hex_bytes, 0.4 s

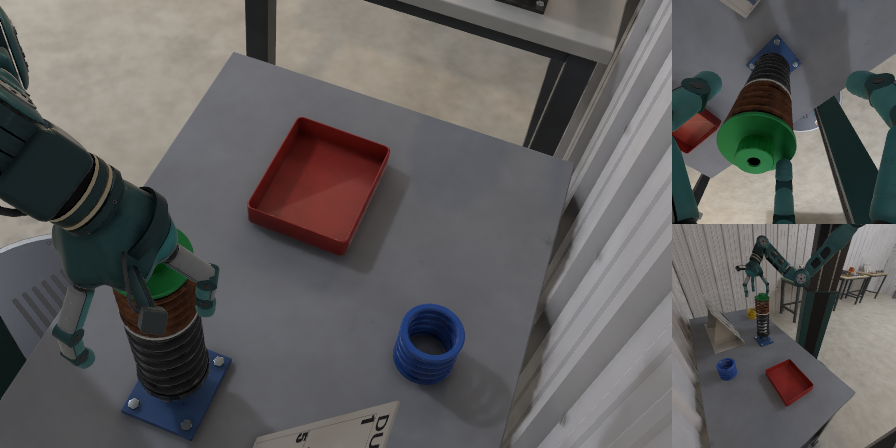R -140 654 356, 0 100 1, -100 0 4, 115, tips 0 -66 152, 57 33 153, -57 33 153. Base. Camera 986, 6 82 57, 100 -7 0

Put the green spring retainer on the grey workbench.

6787EA78980080080037580080080080080080080E7F57FF800800800
